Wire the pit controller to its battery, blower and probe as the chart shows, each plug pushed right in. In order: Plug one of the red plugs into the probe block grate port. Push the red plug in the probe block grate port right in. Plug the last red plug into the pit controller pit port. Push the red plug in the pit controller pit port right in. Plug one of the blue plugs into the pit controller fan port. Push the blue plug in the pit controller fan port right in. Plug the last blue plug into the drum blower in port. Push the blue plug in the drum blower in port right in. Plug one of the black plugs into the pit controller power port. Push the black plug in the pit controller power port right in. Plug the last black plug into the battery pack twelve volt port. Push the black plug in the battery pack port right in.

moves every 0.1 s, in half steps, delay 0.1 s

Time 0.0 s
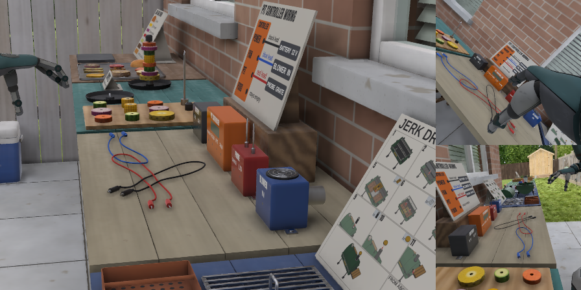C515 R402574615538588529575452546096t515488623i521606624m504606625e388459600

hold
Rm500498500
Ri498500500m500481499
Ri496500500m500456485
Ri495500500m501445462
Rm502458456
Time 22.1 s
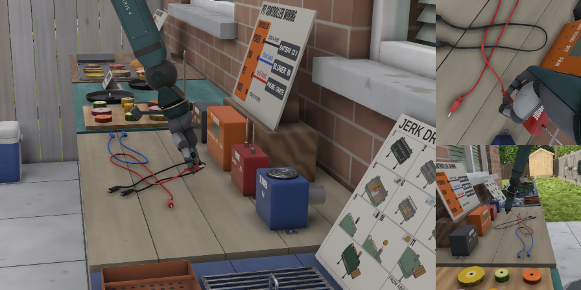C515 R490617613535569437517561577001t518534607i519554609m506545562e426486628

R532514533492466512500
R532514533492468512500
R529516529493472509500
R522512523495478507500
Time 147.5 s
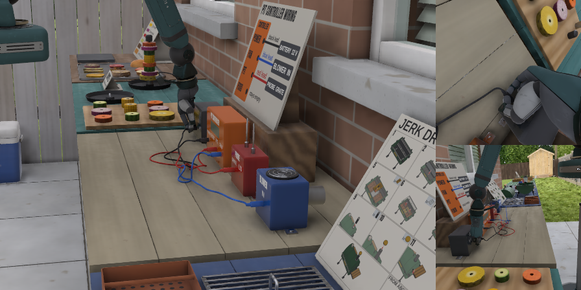C515 R482622729531582452484554583000t518536606i518556608m507545562e436488703

R502496500t503518490i504482486
hold
R502496502t503519489i504481485
R504496501
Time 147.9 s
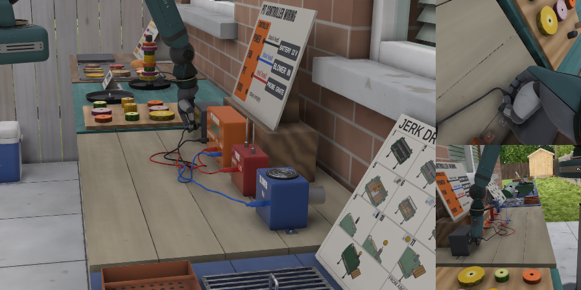C515 R482622729531582452484554583000t518536606i519556608m507545562e436488703

R507498503
R509498503
hold
R507496503
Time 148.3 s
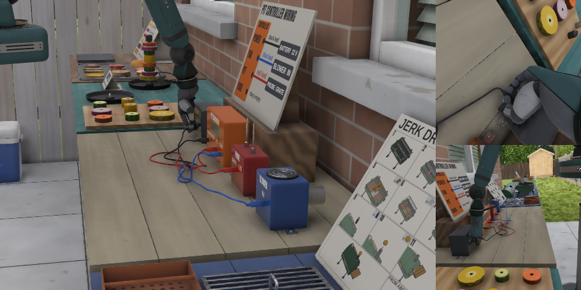C515 R482622729531582452484554582000t518536606i519556608m507545562e436488703

hold
hold
R502498502500500500500t502510495i502489493
R502500500t501500500i500499500
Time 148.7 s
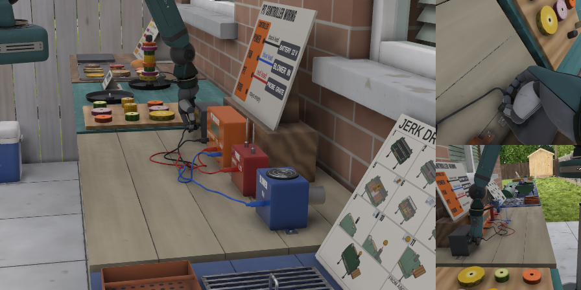C515 R482622729531582452484554582000t518536606i519556608m507545562e436488703

Rt500498500i500502500
R500498500t500496500i500504500
R493500497500498500500
R487500496
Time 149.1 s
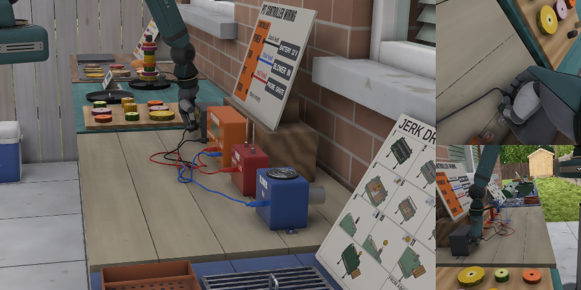C515 R482622729532582452484554583004t518533606i519558609m507545562e436488703

R485498495500496500500t500501500i500503499m500499504
R485498495500496500500i500502499m500499506
Rt500501500m500500506
R496500499m500500506
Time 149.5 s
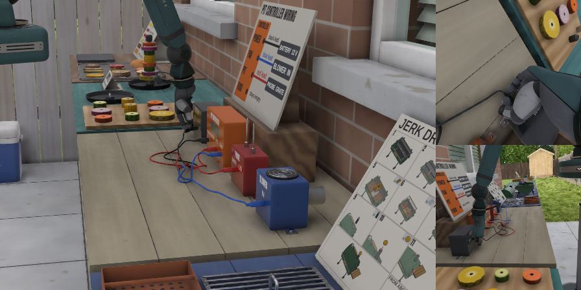C515 R480622728533582453482554582006t518533606i519562608m507544566e435487703

Rm500499505
Rm500499504
Rt500505500i500495500m500499503
R502502498500498500500
